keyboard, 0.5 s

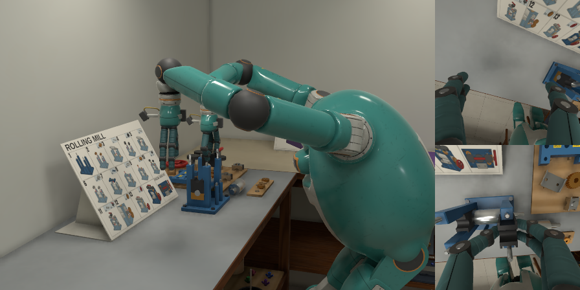R -29 414 1693, -1 100 5, 33 -4 94, 22, tips 0 -19 144, 12 19 145, -12 20 146. L -127 340 1375, 0 100 0, 7 0 100, 126, tips 0 75 145, 12 -74 147, -12 -74 147. Base. Camera 1369, 0 22 98, 100 1 0

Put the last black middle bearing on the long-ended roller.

R> f48 x15
